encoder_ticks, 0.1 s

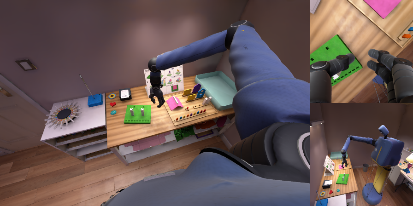R joints 93 43 -118 106 -67 -5 -58, 695 -279 171, -2 -3 -100, -87 -50 4, 30, tips 0 -27 176, 15 25 178, -15 25 178. Torso joints 865. Base. Head -22 50. Camera 129 -36 916, 59 -24 -77, -37 -93 0
3110,2538,706,3260,1284,1994,1388,30,0,-27,176,15,25,178,-15,25,178,865,0,0,2048,1799,2616

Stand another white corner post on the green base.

3114,2607,709,3269,1276,1991,1416,30,0,-27,176,15,25,178,-15,25,177,864,0,0,2048,1799,2616
